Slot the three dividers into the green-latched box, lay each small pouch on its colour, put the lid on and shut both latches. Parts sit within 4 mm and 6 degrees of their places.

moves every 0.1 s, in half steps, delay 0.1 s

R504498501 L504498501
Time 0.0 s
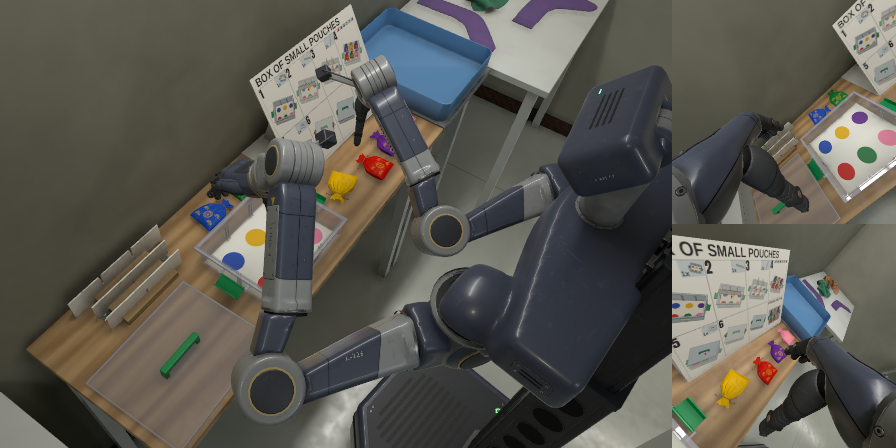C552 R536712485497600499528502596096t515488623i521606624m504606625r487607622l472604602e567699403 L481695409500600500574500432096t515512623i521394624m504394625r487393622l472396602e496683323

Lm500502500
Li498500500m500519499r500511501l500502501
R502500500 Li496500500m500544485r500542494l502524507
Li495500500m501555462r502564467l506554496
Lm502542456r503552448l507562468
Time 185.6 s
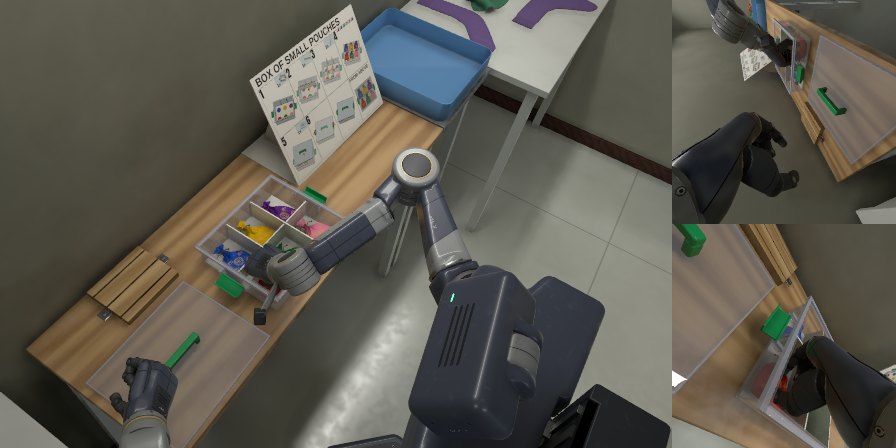C552 R489765413523594526416506554009t515530623i515565624m507544569r490541562l479540556e559701437 L438725338428557539452500412024t515480624i515426626m506457574r490460566l479461560e468747243

Rt500499501m500500502r500500502l500499502
hold
Rm500500502
R502496500t500501500i500499500r500500501
R502488500l501500501
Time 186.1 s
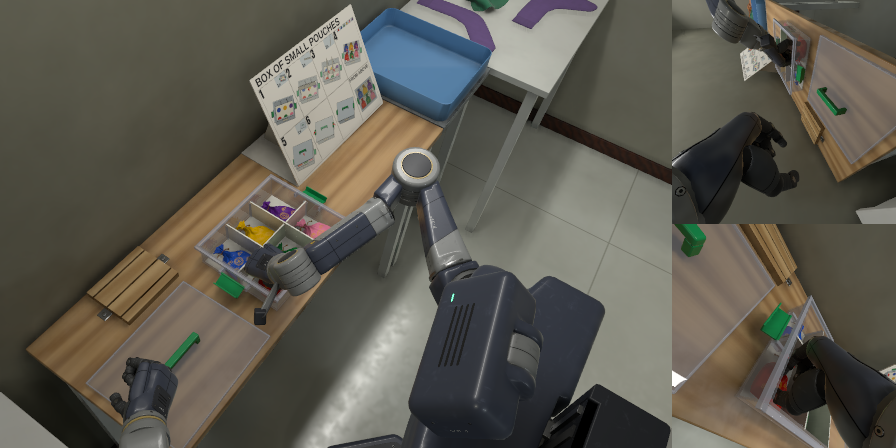C552 R489765413523594526416506554011t515529624i515566625m507544571r490540564l478539558e559701437 L438725338428557539452500412024t515480624i515426626m506457574r490460566l479461560e468747243

R502480500
R502476500t500496500i500503500m499500502r500500502l500500502
R502464500
R502446500t500496500l500500501e508470497
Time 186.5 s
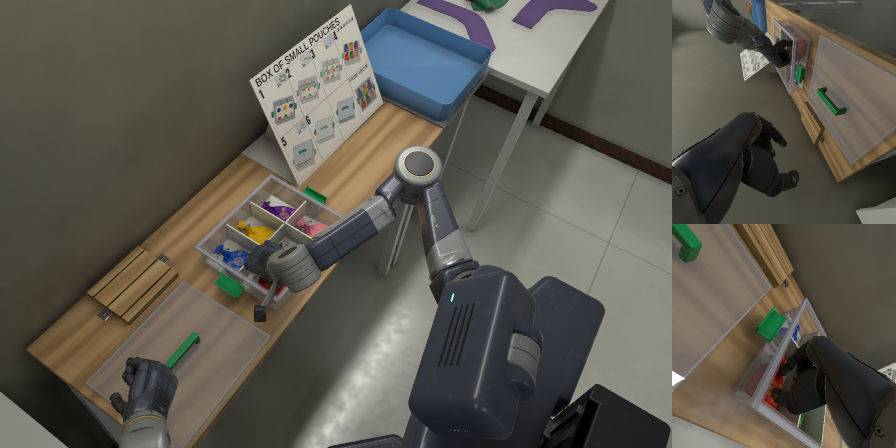C552 R489762413523594526416506554010t515529624i515566625m507544573r490540565l479539559e559699437 L438725338428557539452500412024t515480624i515426626m506457574r490460566l479461560e468747243

R494442515504500501500e509466495
R484450544508500501500e509474495
R472466571512502500500e508484499
R466482588516504500500e498494498
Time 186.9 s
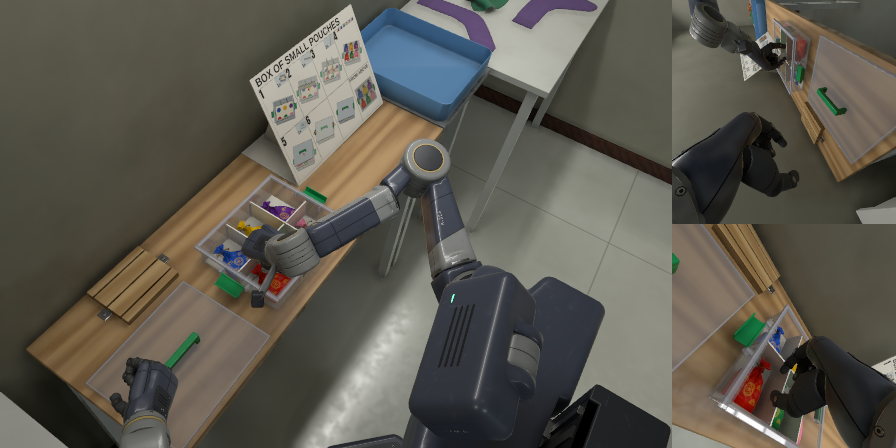C552 R487751418523593529416504554015t515525624i516568625m506544574r490540566l479539560e561693436 L438725338428557539452500412024t515480624i515426626m506457574r490460566l479461560e467747243

R463496594518504500500e494504499
R463504592518504500500e488508498
R469512577514502500500e484510498
R478518554512502500500
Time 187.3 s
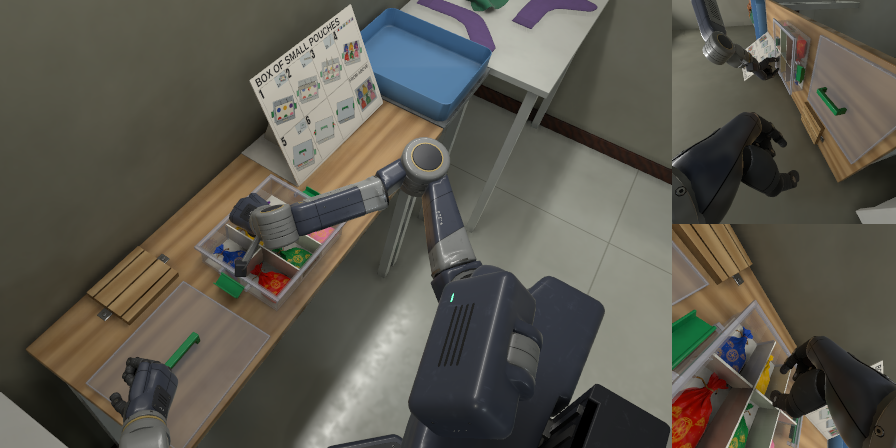C552 R479749438525589539418498557015t515525624i516568625m506544574r490540566l479539560e560693435 L438725338428557539452500412024t515480624i515426626m506457574r490460566l479461560e467747243

R490516529
R497508510
hold
hold
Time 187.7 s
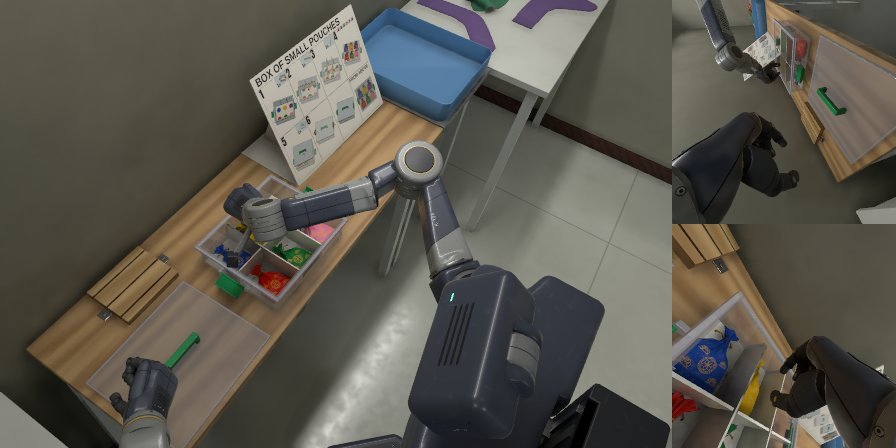C552 R476752446525587543419495558015t515525624i516568625m506544574r490540566l479539560e559695435 L438725338428557539452500412024t515480624i515426626m506457574r490460566l479461560e468747243

hold
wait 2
R504518499
R506536499
R506544501502498500500
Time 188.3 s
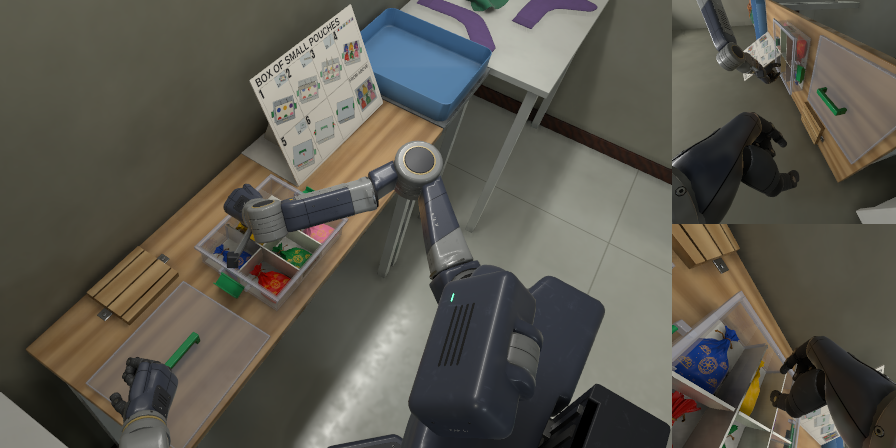C552 R476753446525587543418495558015t515525624i516568625m506544574r490540566l479539560e559696436 L438725338428557539452500412024t515480624i515426626m506457574r490460566l479461560e468747243

R504542501
R504534501500498500500e498514502
R502524498
R502516498
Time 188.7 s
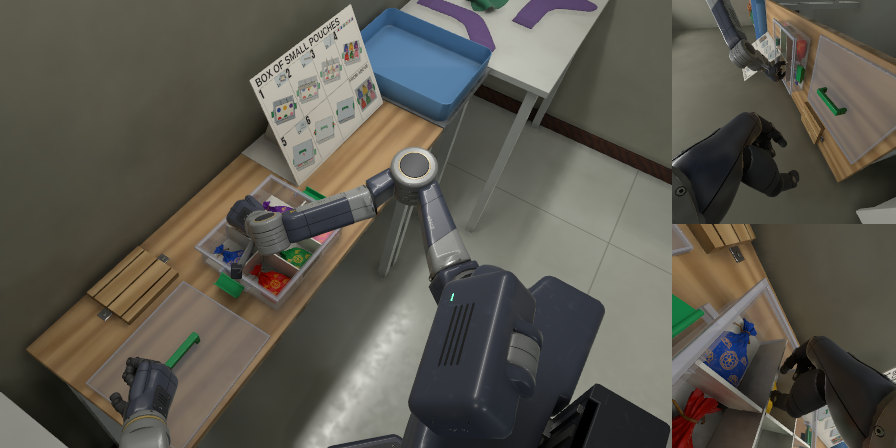C552 R477763446525586544418495557015t515525624i516568625m506544574r490540566l479539560e558700436 L438725338428557539452500412024t515480624i515426626m506457574r490460566l479461560e468747243

R506514499
R510508499500498500500
R510502497i499500500
R508500497
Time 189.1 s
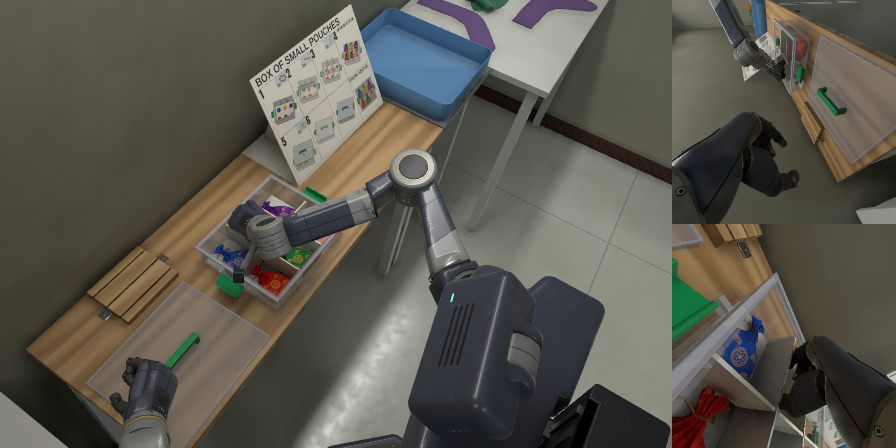C552 R478766446524586544417495556015t515526624i515569625m506544574r490540566l479539560e559702437 L438725338428557539452500412024t515480624i515426626m506457574r490460566l479461560e468747243

hold
Ri500499500
hold
Rt500499500
hold
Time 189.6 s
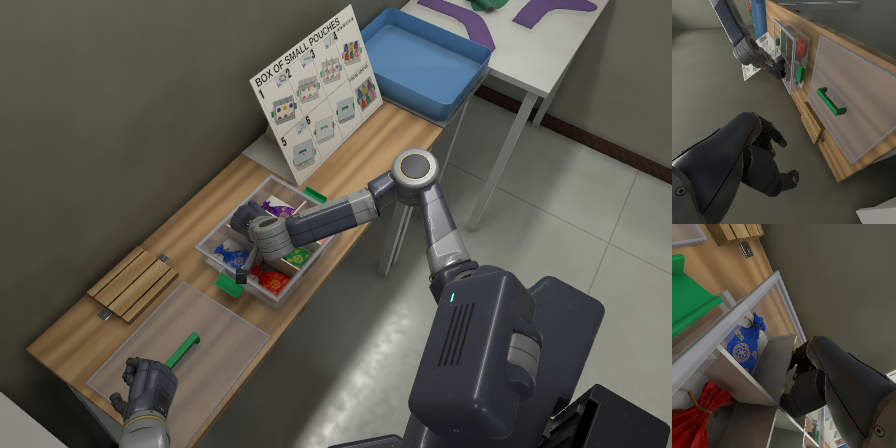C552 R479766446524586544417495556015t515526624i515568626m506544574r490540566l479539560e559702437 L438725338428557539452500412024t515480624i515426626m506457574r490460566l479461560e468747243

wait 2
R502492500
R502484500t501498501
R502478500
R502472500t500500501
